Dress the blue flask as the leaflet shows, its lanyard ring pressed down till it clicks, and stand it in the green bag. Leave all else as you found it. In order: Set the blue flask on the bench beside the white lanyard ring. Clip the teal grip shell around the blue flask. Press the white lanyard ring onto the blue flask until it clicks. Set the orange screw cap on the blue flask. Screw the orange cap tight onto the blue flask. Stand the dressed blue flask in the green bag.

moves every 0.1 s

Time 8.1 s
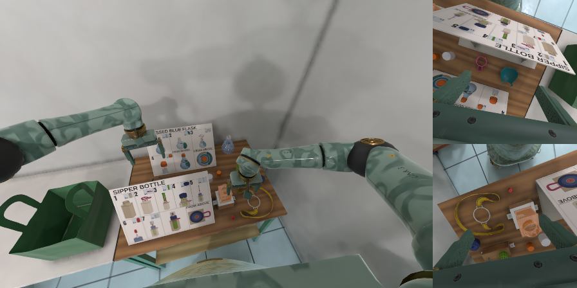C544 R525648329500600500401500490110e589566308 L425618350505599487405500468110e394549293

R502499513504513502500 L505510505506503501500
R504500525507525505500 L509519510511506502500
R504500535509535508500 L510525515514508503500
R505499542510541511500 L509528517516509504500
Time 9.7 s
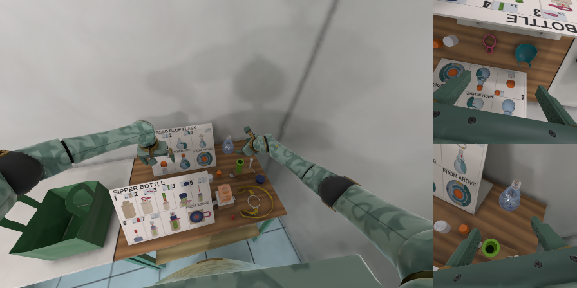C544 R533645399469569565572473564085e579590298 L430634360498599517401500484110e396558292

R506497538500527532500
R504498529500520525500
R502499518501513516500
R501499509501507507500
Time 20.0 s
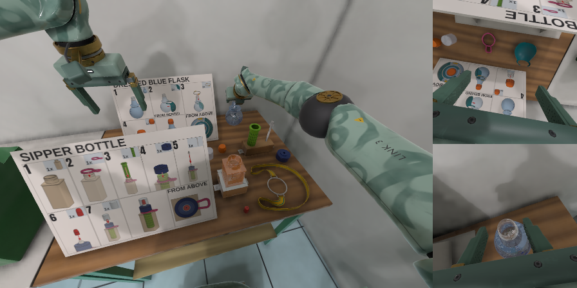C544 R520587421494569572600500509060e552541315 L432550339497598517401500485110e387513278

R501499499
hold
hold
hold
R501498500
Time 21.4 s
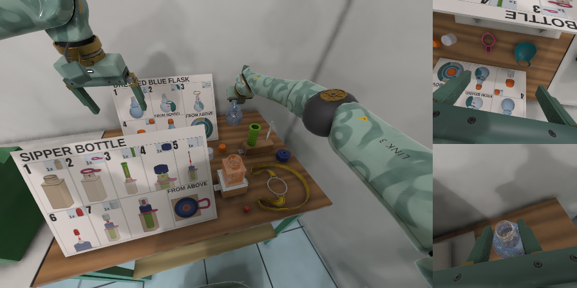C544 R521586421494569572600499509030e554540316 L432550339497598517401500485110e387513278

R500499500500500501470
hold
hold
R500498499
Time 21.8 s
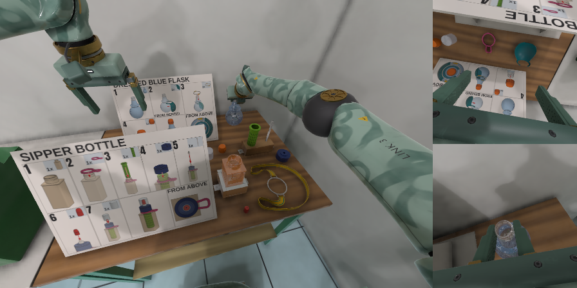C544 R521586421493569572600500509028e554540316 L432550339497598517401500485110e387513278

R501496498
R501490493500504500500
R503482485499509500500
R504473477499514500500
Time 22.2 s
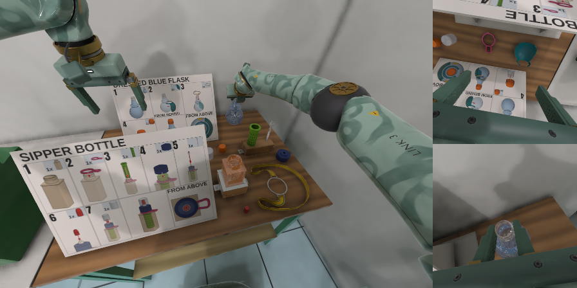C544 R521582418497569572600500503028e557535315 L432550339497598517401500485110e387513278

R506467469499520500500e510458495
R508465463500523499500e504455493
R509464462499525499500e498458489
R509463461499525500500
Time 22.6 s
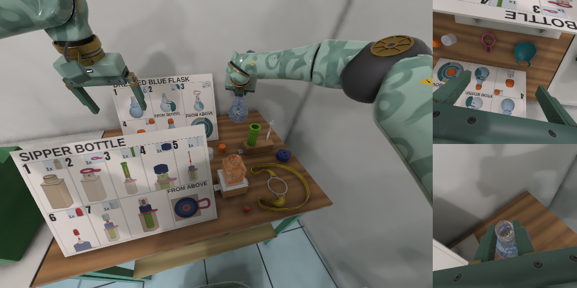C544 R524568404520569570596500472028e561517313 L432550339497599517401500485110e387513278

R508462461499525500500
R508463460499526499500
R508464460499526499500
R508469458499527500500
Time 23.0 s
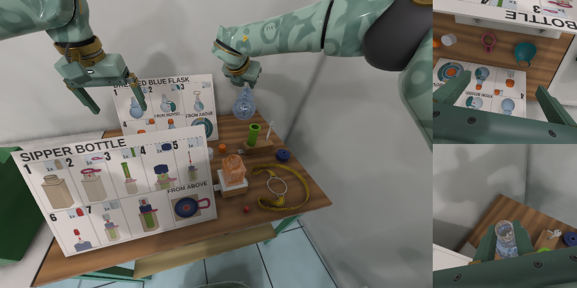C544 R528553388543569558580500440028e556503307 L432551339497599517401500485110e387514278

R509475453499530500500
R509483449500532499500
R509493446500534499500
R509505446499534500500
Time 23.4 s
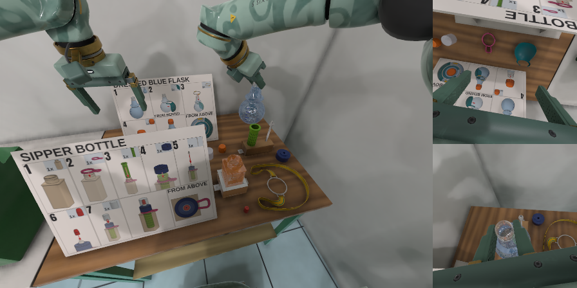C544 R532546367564569534546501411028e550495302 L432551339497598517401500485110e387514278

R509516448499533500500
R509524450499532500500
R508528451499531500500
R507530452499529500500
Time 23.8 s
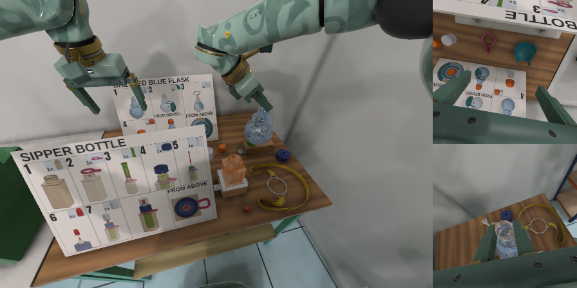C544 R535555347572569502502501400028e549495302 L432551339498598517401500485110e387514278

R507531451499529501500
R506530453499529501500
R506528456499528501500
R505523463499523500500
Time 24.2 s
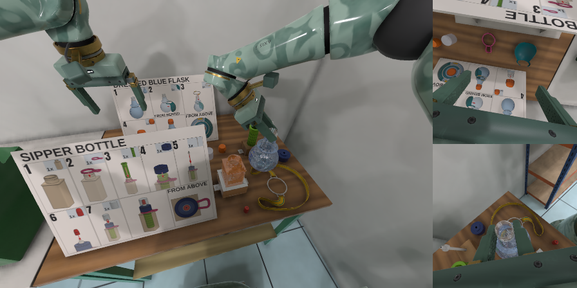C544 R538568328567569474463501407028e557502307 L432551339498598517401500485110e387514278

R503516473499516500500
R501509484499509501500
R500503493499504501500
hold
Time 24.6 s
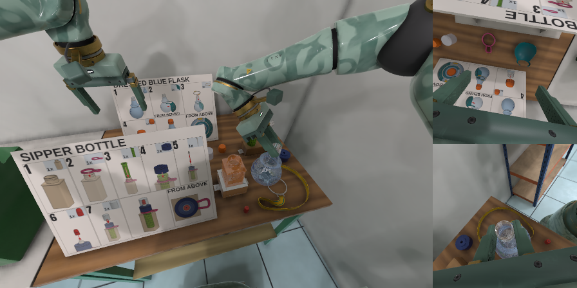C544 R539572320562569463449500414028e563507309 L432551339498598517401500485110e387514278

hold
hold
R500500500
R499502499
R498505498
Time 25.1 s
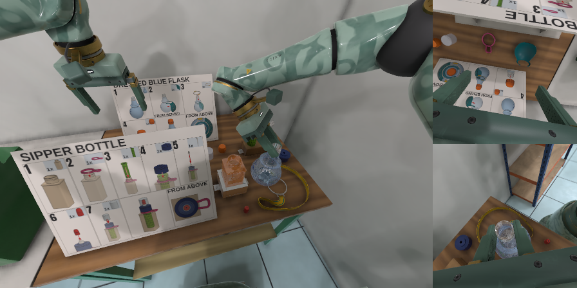C544 R539573320562569462448500414028e563507309 L432551339497598517401500485110e387514278

R498510498
R498516498
R498520498
R499521498
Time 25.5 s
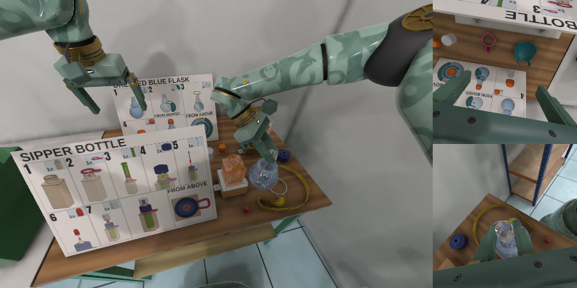C544 R538579320562569462448500414028e563512311 L432551339497598517401500485110e387514278

R500518499
R500514499
R500510499
R500506500
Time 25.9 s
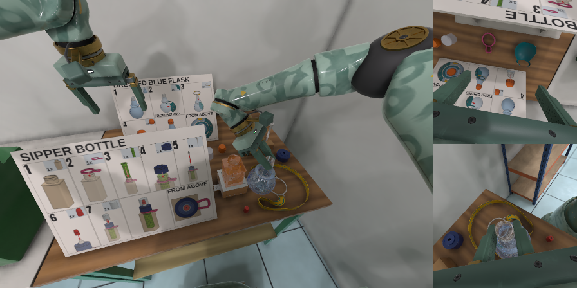C544 R538586319562569462448500414028e563517312 L432551339497598517401500485110e387514278

R500503500500500500540
R500501499500500500540
R500500499500500500530
hold
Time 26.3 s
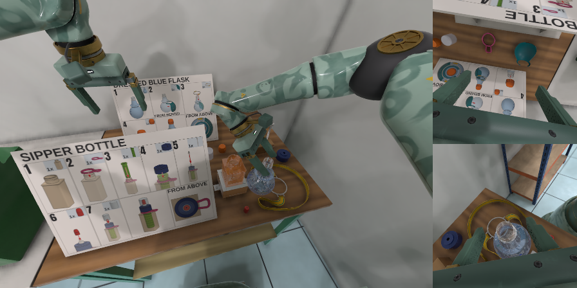C544 R538587320562569462448500414070e563518313 L432551339497598517401500485110e387514278

hold
hold
R497494501
R493488504500500501500 L500500499
R491480509499498504500 L497504501499500500500
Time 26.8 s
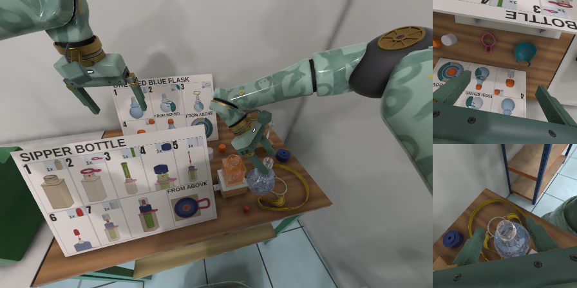C544 R536584320562569462448499414070e561516312 L432551339497598517401500485110e387514278

R493475514498494509500 L492509503498499500484
R500470519495488517500 L486519506496498499500
R508469521493483523500 L480527509495497498481
R514468523494479527500 L478534511494497499500
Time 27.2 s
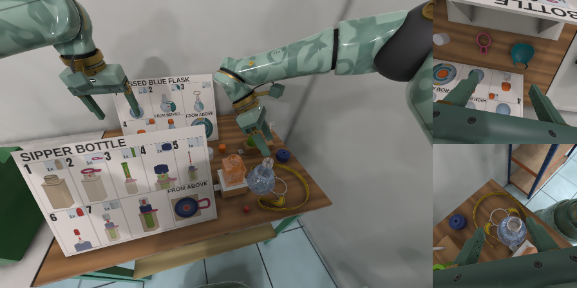C544 R536573328550580466465483408070e566508309 L427558342499599512402501482085e386518279

R516467523495477529500 L477538511494497499500
R517466523497475528500 L479540510494497499500
R516466524499473528500 L479541510494498499500
R516466524501472527500 L481541509495498499500
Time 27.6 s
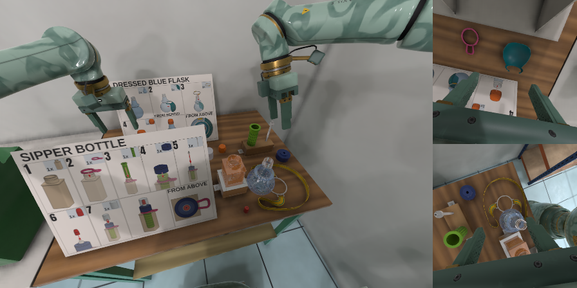C544 R542560337527593475504473404070e582502302 L418573346500600503402501479085e386528281

R516466524504472526500 L483542509496498499500
R516467522506473524500 L484540508496498500500
R514469520507475521500 L485536507497498500500
R511476515506481516500 L489528505498498500500
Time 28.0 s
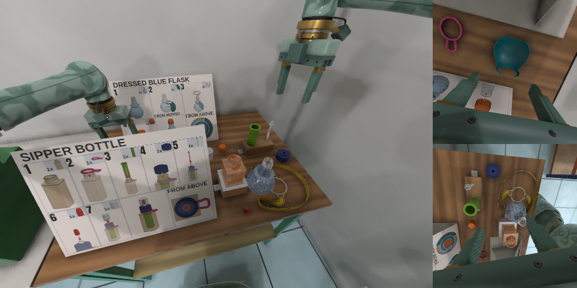C544 R549545348495599487554491416070e593501296 L410593350501600495403500475085e388537284

R506485509504488509500 L494517503499499500500
R503493504502494504500 L497507501
hold
hold
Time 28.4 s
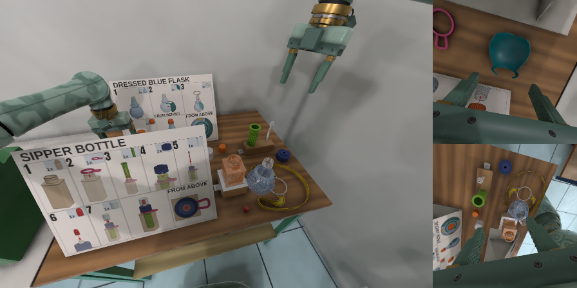C544 R551541350488599490563500423070e594501295 L408598351501600494403500475085e389540285

hold
hold
hold
R499500499 L500498500
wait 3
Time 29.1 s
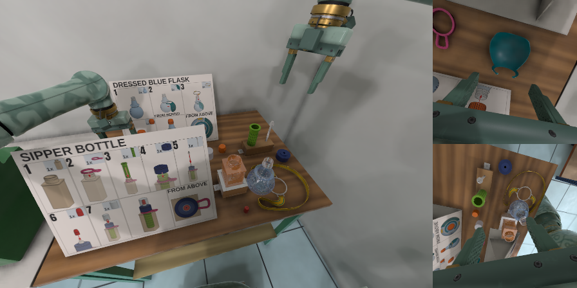C544 R551541350488599490563499423070e594501295 L408597352501600494403500474085e389540285

Le500496500
Le501487501
L501500499e502481501
Le504478502
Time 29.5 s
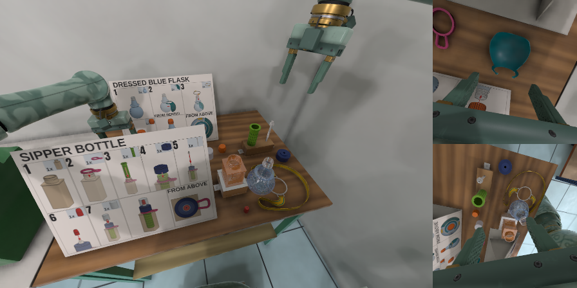C544 R551541350488599490563499423070e594501295 L408597351501600494403500475085e389535285

L500499499e505479502
Le507478502
L499499499e509478503
Le510479503
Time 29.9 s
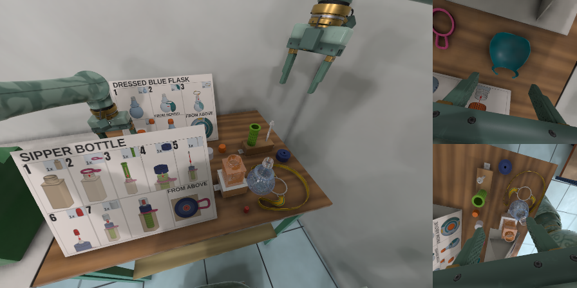C544 R551541350488599490563499423070e594501295 L408597352501600494403500475085e392526286

Le510481502
L500499499499499500500e513482503
L499499499e515482503
L499499499500500500500e510488502
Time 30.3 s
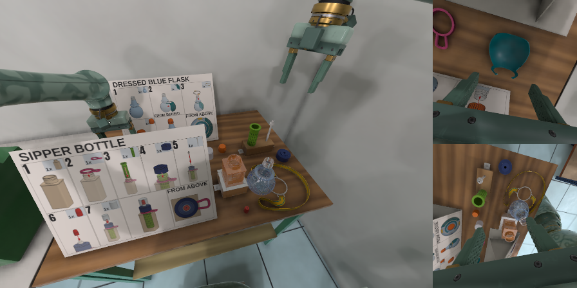C544 R551540350488599490563499423070e594501295 L408597351501600494403500474085e398518287

hold
hold
hold
hold
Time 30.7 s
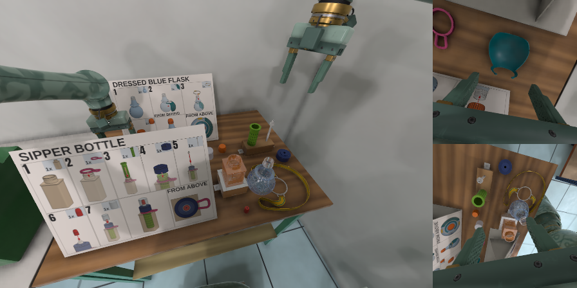C544 R551540350488599490563499423070e594501295 L408597351501600494403500475085e399516288

L501506498
L501514498501500500497e493512500
L500524497e489520499
L500529497e490525500
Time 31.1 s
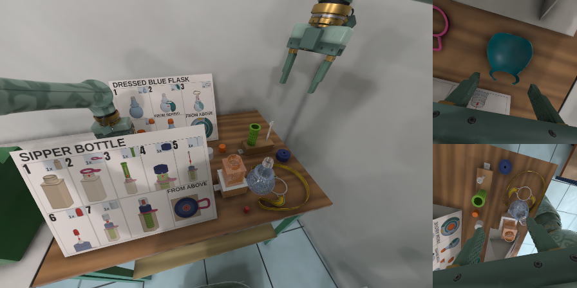C544 R551540350488599490563500423070e594501295 L408602351501600494403500474082e396521288

L501528497501501500497e491525500
L501522498e493520499
L500516498e496515500
L500510499e498510500
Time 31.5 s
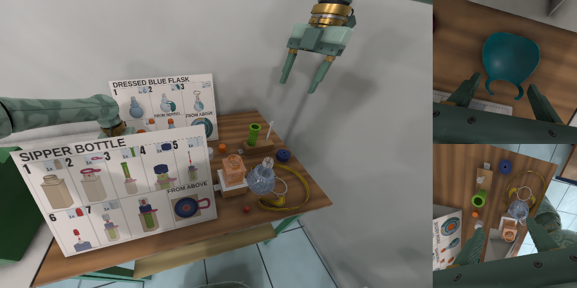C544 R551541350488599490563499423070e594501295 L408613350501600495403500475079e394530288

Le498506500
hold
hold
hold
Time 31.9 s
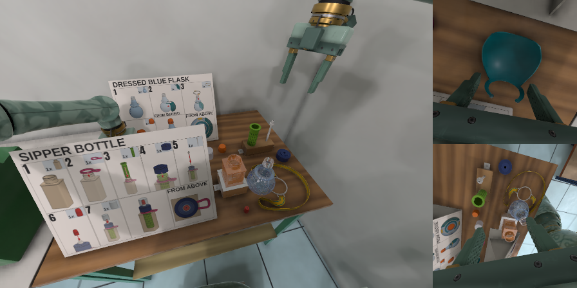C544 R551540350488599490563499423070e594501295 L408614350501600495403500475079e393531287

L500499499500500500470
hold
hold
hold
R500499499501499501500 L500499500500500500491
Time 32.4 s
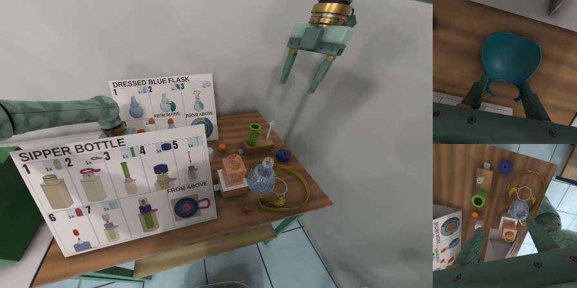C544 R551540350488599490563499423070e594501295 L408614350501600495403500475054e393531287

R497499500501494503500 L501494500
R493500501500487505500 L502487500501501499500
R486500502501476510500 L508475500502503497500e490495492
R481499502503466515500 L514465500504506495500e486495489
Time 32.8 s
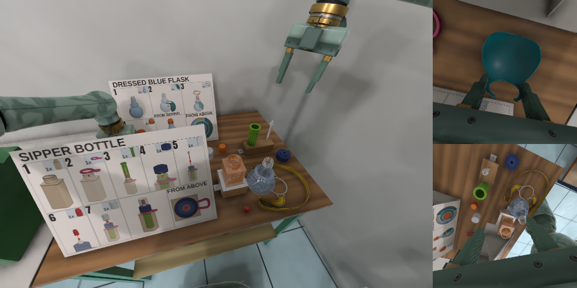C544 R548540351482598488577506437070e593502297 L410608350503600497403502477054e391530286

R478499503505460519500 L522457501506511492500e486491487
R477499503506458521534 L530452502509514490500e489486489
R476499503509458522500 L535452501510516489500e491484489
R476498503511459523522 L536452501511517489500
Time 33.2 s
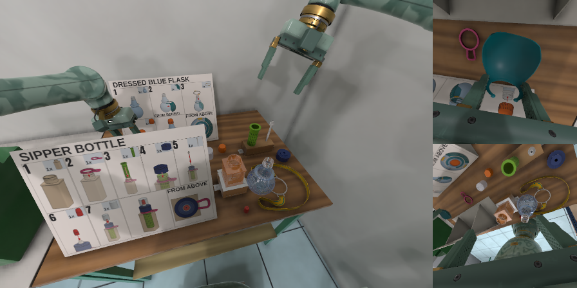C544 R539540352466592480594531484102e590507301 L419591351514599506401514493054e386524281

R476498502514459524500 L539453501514518489500
R476498502516461525500 L543455501516519489500
R476498502517463525500 L545458500518520489500
R476498501519464526500 L548461499520521489500
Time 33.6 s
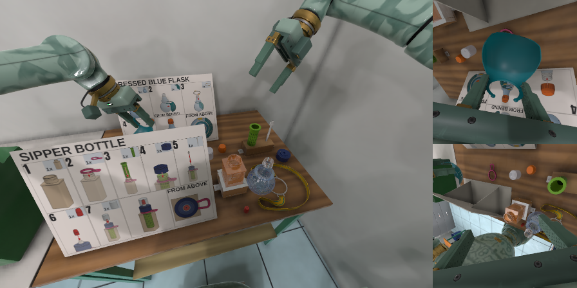C544 R528539353447580472563559551110e587513305 L439570351534591522408527529054e383521277

R475498500521465527500 L550462497523521489500
R476497500523468528500 L550464496525520489500e495504496
R476497500524469529500 L551464495527519491500
R477497499526471529500 L551465494528519492500
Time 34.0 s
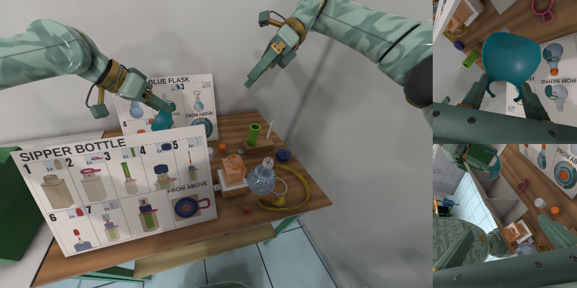C544 R517539354432565466504549587110e584520309 L460554350554574539425521563054e382522276

R477498499528473530500 L551466492529517493500
R477497499528475530500 L550466492530515493500
R477497498527479528500 L548467491530513495500
R478498498525483526500 L544469490528512496500
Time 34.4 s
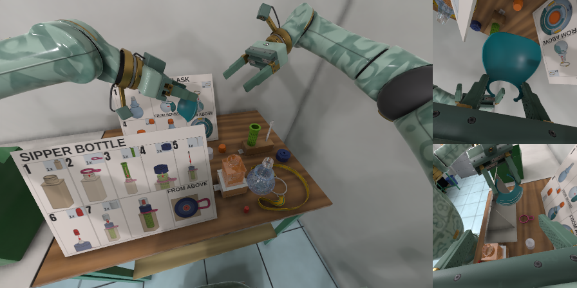C544 R507538353421548462458503591110e582529311 L481540347569550552443494582054e384525279

R483499497519488519500 L533477492521508497500e508501508
R488500497512493512500 L522485495514505497500e506502506
R494500498505497505500 L510493497507502498500e503502503
Le502499501
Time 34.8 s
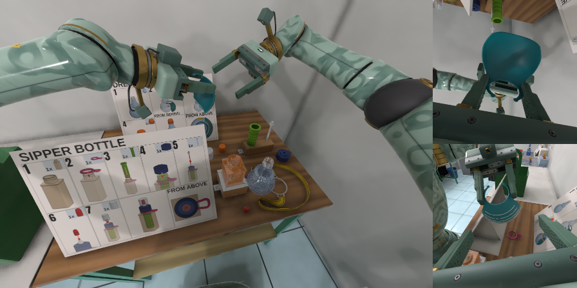C544 R502538353417539460449476583110e581533312 L491533345575535556449476583054e386525281

hold
R500499499
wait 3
L500500500
hold
L500500499
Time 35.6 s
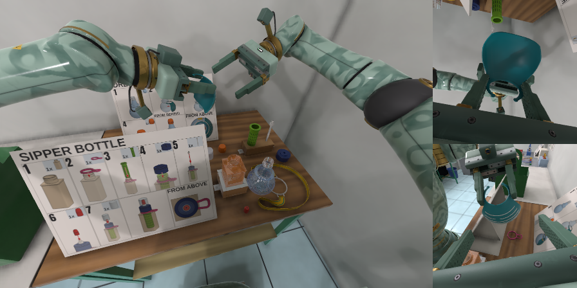C544 R502538353417539460449476583110e581533312 L491533345575535556449477583054e386525281

hold
hold
R496502496
R491504493
R484507489499499500500
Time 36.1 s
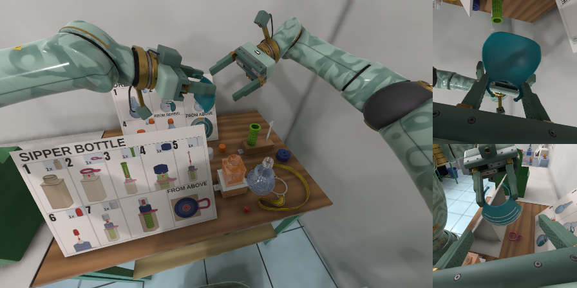C544 R499539351417539460449476583110e581534312 L491533345575535556449477583054e386525281

R479510485498498500500
R478511484
R479509486
R483507489
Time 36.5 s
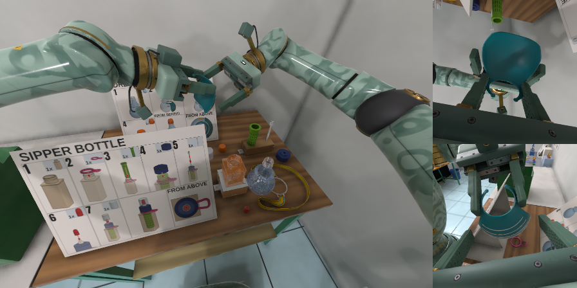C544 R490543345418539458448478582110e580538312 L491533345575535556449477583054e386525281

R487506492500500501500
R491504495
R495502496
R498500498
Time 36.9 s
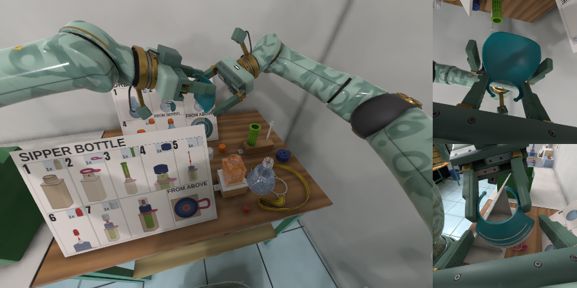C544 R487545343418538458448478582110e579540313 L491533345575535556449477583054e386525281

R499500499
R500500499500500500460
R500500499500500500460
R501499499500500500460
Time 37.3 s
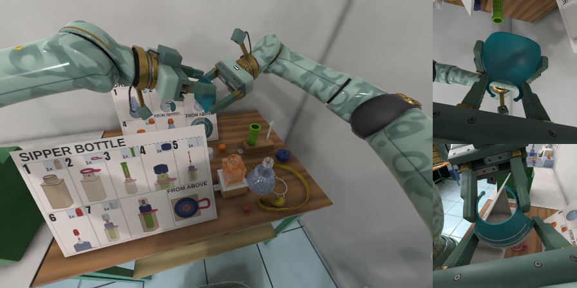C544 R487545343417538458448478582090e579540313 L491533344575535556449477583054e386525281

R500499499500500500490
R500499499500500500490
R501499499500499500490
R501499499
hold
R500499499500500500500
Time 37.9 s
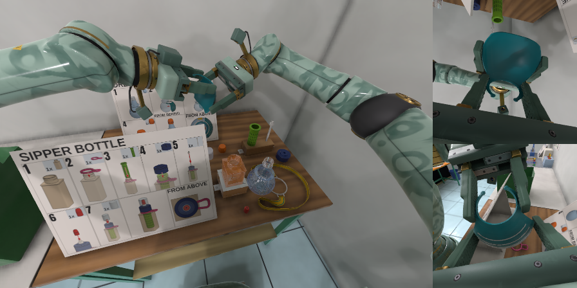C544 R487545343418538458448478582090e578540313 L491533344575535556449477583054e386525281

hold
hold
L500500500501500501531
hold
